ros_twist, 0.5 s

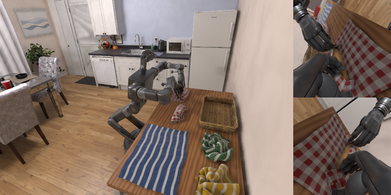R 394 80 914, 33 -1 -94, 2 100 0, 52, tips 15 13 125, 21 80 125, 4 80 125, -13 81 122, -28 83 109. L 390 274 913, 34 -1 -94, 2 100 -1, 52, tips 15 -13 125, 21 -80 126, 4 -80 125, -13 -81 121, -27 -82 110. Base. Camera 674 -1342 1674, -36 80 -48, 92 38 -6

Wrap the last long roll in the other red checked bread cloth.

right_twist: {linear: {x: -0.010, y: -0.010, z: 0.011}, angular: {x: 0.00, y: 0.03, z: 0.00}}
right_gripper: {position: 0.052}
right_thumb: {thumb_x: 0.000, thumb_y: 0.000, thumb_z: 0.000}
right_index: {index_x: 0.000, index_y: 0.000, index_z: 0.000}
right_middle: {middle_x: 0.000, middle_y: 0.000, middle_z: 0.000}
right_ring: {ring_x: 0.000, ring_y: 0.000, ring_z: 0.000}
right_little: {little_x: 0.000, little_y: 0.000, little_z: 0.000}
left_twist: {linear: {x: -0.009, y: 0.008, z: 0.011}, angular: {x: 0.00, y: 0.04, z: 0.00}}
left_gripper: {position: 0.052}
left_thumb: {thumb_x: 0.000, thumb_y: 0.000, thumb_z: 0.000}
left_index: {index_x: 0.000, index_y: 0.000, index_z: 0.000}
left_middle: {middle_x: 0.000, middle_y: 0.000, middle_z: 0.000}
left_ring: {ring_x: 0.000, ring_y: 0.000, ring_z: 0.000}
left_little: {little_x: 0.000, little_y: 0.000, little_z: 0.000}
cmd_vel: {linear: {x: 0.000, y: 0.000}, angular: {z: 0.000}}
